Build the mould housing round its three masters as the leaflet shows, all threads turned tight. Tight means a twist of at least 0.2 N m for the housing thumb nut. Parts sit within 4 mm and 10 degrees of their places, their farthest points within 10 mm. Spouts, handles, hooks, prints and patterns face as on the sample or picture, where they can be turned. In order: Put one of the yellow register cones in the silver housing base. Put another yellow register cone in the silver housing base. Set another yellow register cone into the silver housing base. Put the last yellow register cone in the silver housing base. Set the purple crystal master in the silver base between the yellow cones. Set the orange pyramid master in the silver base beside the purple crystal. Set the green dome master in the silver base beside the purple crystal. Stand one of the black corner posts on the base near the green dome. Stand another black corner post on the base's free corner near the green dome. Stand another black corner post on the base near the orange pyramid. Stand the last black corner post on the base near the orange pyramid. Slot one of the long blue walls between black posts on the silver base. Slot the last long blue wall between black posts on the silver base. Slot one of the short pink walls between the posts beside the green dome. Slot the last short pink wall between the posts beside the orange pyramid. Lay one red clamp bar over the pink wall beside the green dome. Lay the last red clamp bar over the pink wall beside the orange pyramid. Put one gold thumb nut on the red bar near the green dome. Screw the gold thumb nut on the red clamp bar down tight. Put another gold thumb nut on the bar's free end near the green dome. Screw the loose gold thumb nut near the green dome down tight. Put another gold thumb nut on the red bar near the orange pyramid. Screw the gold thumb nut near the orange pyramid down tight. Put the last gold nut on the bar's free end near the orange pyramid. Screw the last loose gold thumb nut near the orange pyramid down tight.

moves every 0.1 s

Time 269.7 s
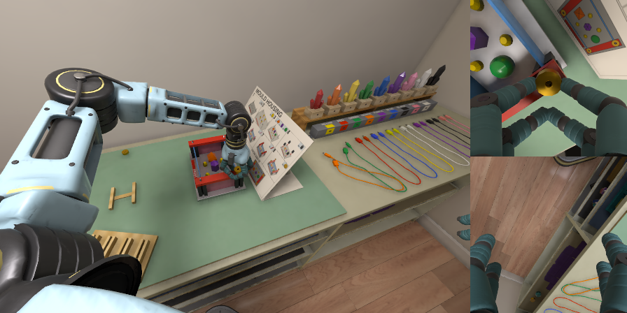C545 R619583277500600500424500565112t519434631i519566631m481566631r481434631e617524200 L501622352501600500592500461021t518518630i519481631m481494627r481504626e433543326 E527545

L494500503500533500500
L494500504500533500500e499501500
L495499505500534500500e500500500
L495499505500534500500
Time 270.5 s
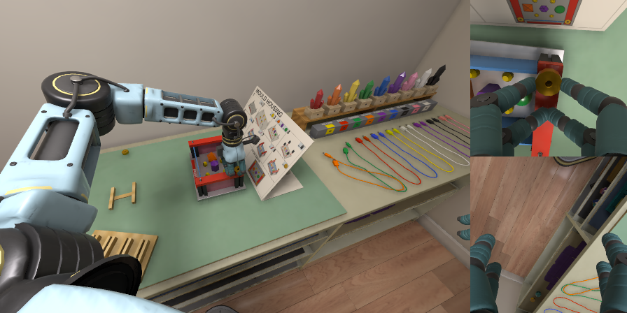C545 R619583277500600500424500565112t519434631i519566631m481566631r481434631e617524200 L498622355500600500533500406021t518518630i519481631m481494627r481504626e431544325 E527545

L498499506500534500500
L499499506500534500500
L500500506500533500500e503501501
L500500505500533500500e504500501
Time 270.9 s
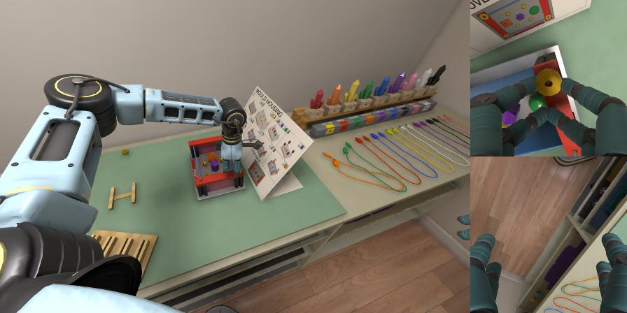C545 R619583277500600500424500565112t519434631i519566631m481566631r481434631e617524200 L498622357500600500492500400021t518518630i519481631m481494627r481504626e431545326 E527545

L501499505500533500500e504500501
L502499505500534500500e504501501
L502499505500534500500
L503499504500534500500
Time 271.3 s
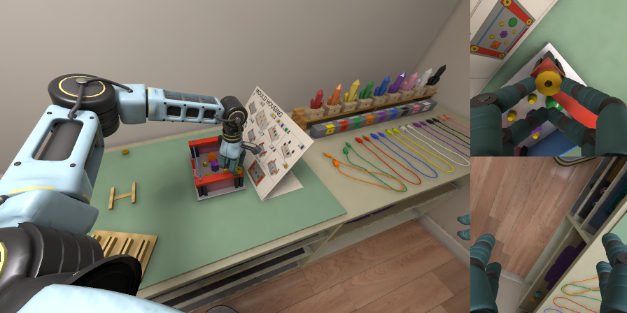C545 R619583277500600500424500565112t519434631i519566631m481566631r481434631e617524200 L498622359500600500452500412021t518518630i519481631m481494627r481504626e432545326 E527545

L503499504500533500500
L503500503500533499500
L504500503500532499500
L504499501501532500500e503511502
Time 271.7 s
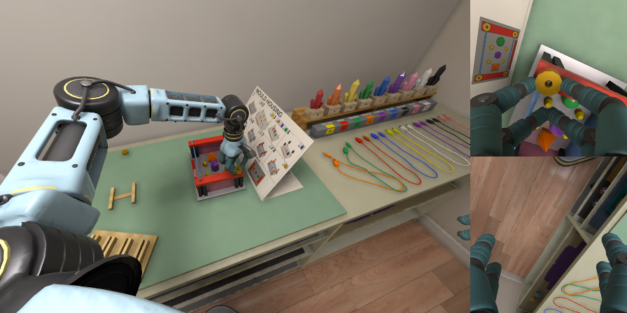C545 R619583277500600500424500565112t519434631i519566631m481566631r481434631e617524200 L500622360501600500421500439021t518518630i519481631m481494627r481504626e433546326 E527545

L502499500501524501500e498521501
L500499499501514501500
hold
hold
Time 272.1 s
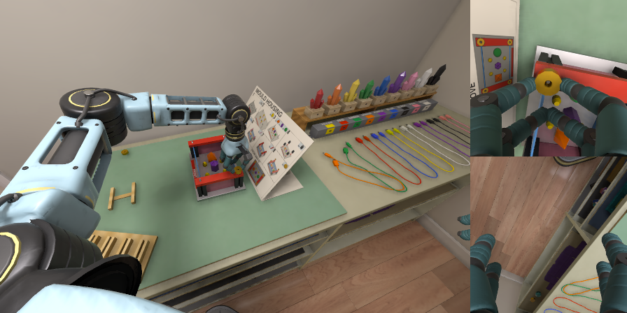C545 R619583277500600500424500565112t519434631i519566631m481566631r481434631e617524200 L500622360500600501412500453021t518518630i519481631m481494627r481504626e433551326 E527545

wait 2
Lt500487495i500522491m500513493r500488493
Lt500501500i500501500m500499500r500499500
Lt500502500i500498500m500498500r500502500
Lt500504500i500497500m500496500r500504500
Lt500504500i500497499m500497500r500504500
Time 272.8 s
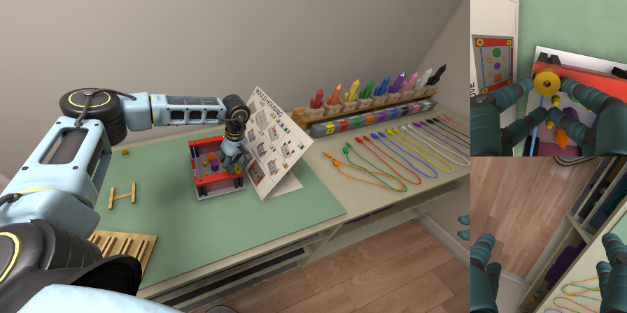C545 R619583277500600500424500565112t519434631i519566631m481566631r481434631e617524200 L500622360500600501412500453027t518520630i519477632m481491627r481507627e433551326 E527545

Lt500502500
Lt500499500
Lt500499500i500501500m500494501r500508501
L499500499499488499500t500501500m500491502r500511502
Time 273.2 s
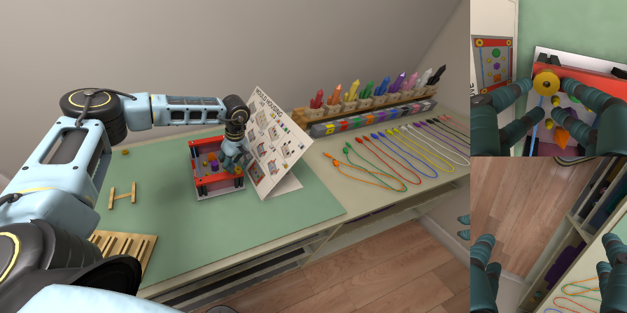C545 R619583277500600500424500565112t519434631i519566631m481566631r481434631e617524200 L500622360500600501412500452030t518521630i519476631m481487628r481513628e433551326 E527545

L497500497499466499500t500502501m500490503r500511503
L494500494499446499500m500492503r500508503
L493499491500436500500r500505502
L494499489500433500500m500497501r500503501
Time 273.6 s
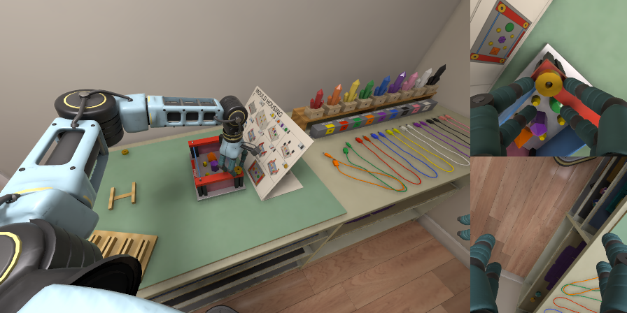C545 R619583277500600500424500565112t519434631i519566631m481566631r481434631e617524200 L499622359500600500448500414031t518523631i519476631m481478631r481521631e431552326 E527545

L497499488500432500500
L500500488499431500500
L502500489499431500500r500501500e501497500
L503500489499432500500
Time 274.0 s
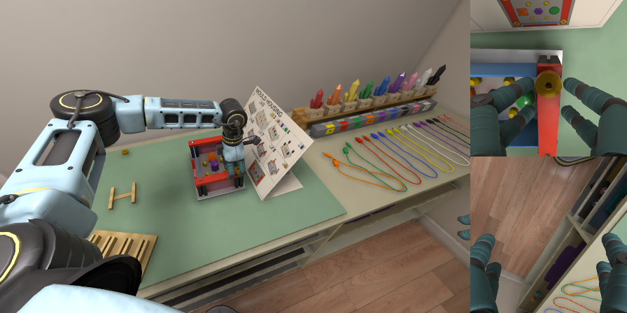C545 R619583277500600500424500565112t519434631i519566631m481566631r481434631e617524200 L498622355500600499530499405031t518524631i519477631m481477631r481523631e429552325 E527545

L505499490500432500500
L507499491500432500500
L508499493500432500500
L509500495500432500500
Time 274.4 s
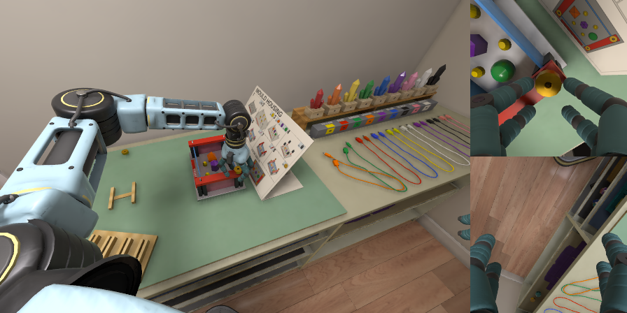C545 R619583277500600500424500565112t519434631i519566631m481566631r481434631e617524200 L501622352501600500595499468031t518524631i519477631m481477631r481523631e430551326 E527545

L510500498499432500500e511499503
L511500500499432500500e512498503
L510499502500432500500e513496503
L509499504500432501500
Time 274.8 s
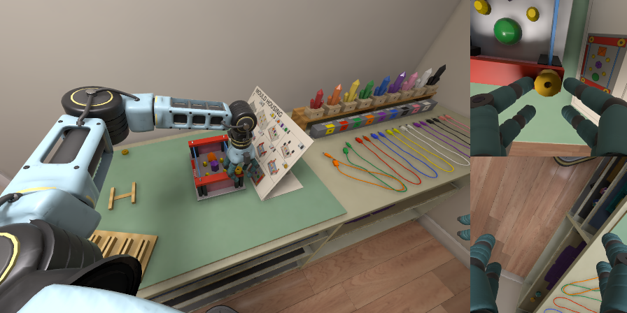C545 R619583277500600500424500565112t519434631i519566631m481566631r481434631e617524200 L505622352501600500587500549031t518524631i519477631m481477631r481523631e434551327 E527545

L507499506500432500500
L506499508500432500500
L504500509500432500500
L502500510499432500500
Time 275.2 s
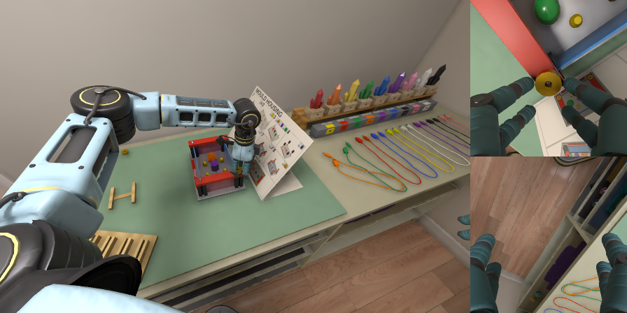C545 R619583277500600500424500565112t519434631i519566631m481566631r481434631e617524200 L508622355501600500521500598031t518524631i519477631m481477631r481523631e437551327 E527545

L499500510499432500500
L498499508500444500500e505498501
L498499505500466500500e505497501
hold
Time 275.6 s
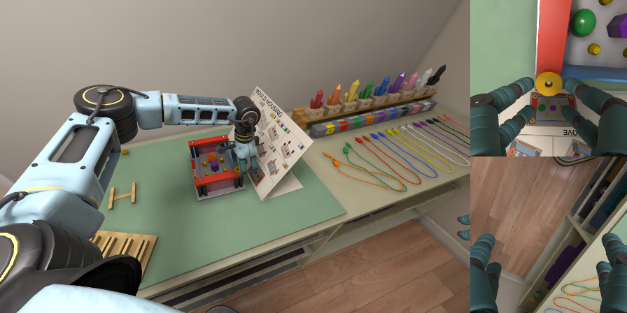C545 R619583277500600500424500565112t519434631i519566631m481566631r481434631e617524200 L507622358501600499462501592031t518524631i519477631m481477631r481523631e438550328 E527545

L499500500500497500500
hold
hold
Lt500495500i500505500m500505500r500495500
hold
